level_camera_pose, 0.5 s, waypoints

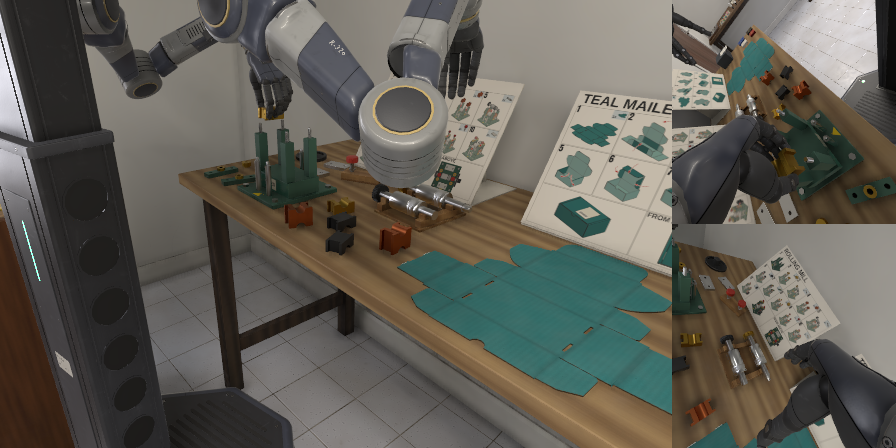R 184 130 827, 0 100 0, 28 0 96, 96, tips 15 -12 123, 21 106 124, 4 106 125, -13 107 122, -28 104 102. L -167 216 1152, -1 99 15, -58 -13 80, 29, tips 15 -26 124, 21 -70 125, 4 -70 125, -12 -68 122, -28 -67 109. Base. Camera 411, 0 41 91, 100 0 0
R546533457500600500528500596096t500500500i500500500m500500500r500500500l500500500 L458554538499599515442487580029t500500500i500500500m500500500r500500500l500500500 B500500500

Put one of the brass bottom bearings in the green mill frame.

R546533457501600500530500596096 L458561539502599516442488580014t500476493i499514496m500506498r500504499l500499500
